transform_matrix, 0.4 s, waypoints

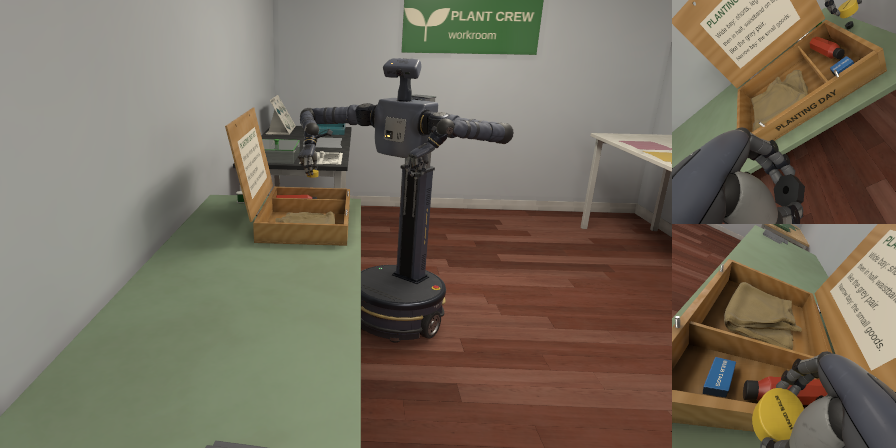R 493 -209 959, -2 21 -98, 93 35 6, 50, tips 15 15 124, 24 79 125, 6 80 125, -10 43 56, -22 42 51. L 441 351 1042, 0 0 -100, -71 70 0, 26, tips 15 -26 124, 23 -66 125, 6 -66 125, -10 -43 56, -22 -42 51. Base. Camera 2333 1562 1588, -71 -62 -33, -66 75 2
right matrix: -0.357 0.934 -0.022 0.493 0.911 0.353 0.213 -0.209 0.207 0.056 -0.977 0.959; gripper: 0.050; thumb: 0.015 0.015 0.124; index: 0.024 0.079 0.125; middle: 0.006 0.080 0.125; ring: -0.010 0.043 0.056; little: -0.022 0.042 0.051
left matrix: -0.701 -0.714 0.002 0.441 -0.714 0.701 -0.001 0.351 -0.001 -0.003 -1.000 1.042; gripper: 0.026; thumb: 0.015 -0.026 0.124; index: 0.023 -0.066 0.125; middle: 0.006 -0.066 0.125; ring: -0.010 -0.043 0.056; little: -0.022 -0.042 0.051
base: 0.000 0.000 0.000

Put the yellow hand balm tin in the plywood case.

right matrix: -0.580 0.811 -0.078 0.496 0.788 0.583 0.200 -0.061 0.207 0.055 -0.977 0.937; gripper: 0.035; thumb: 0.016 0.032 0.121; index: 0.023 0.071 0.124; middle: 0.006 0.071 0.123; little: -0.021 0.042 0.051
left matrix: -0.700 -0.714 0.002 0.441 -0.714 0.700 -0.002 0.351 0.000 -0.003 -1.000 1.042; gripper: 0.011; thumb: 0.016 -0.047 0.118; index: 0.023 -0.058 0.123; middle: 0.006 -0.055 0.120; ring: -0.010 -0.043 0.055; little: -0.021 -0.041 0.051
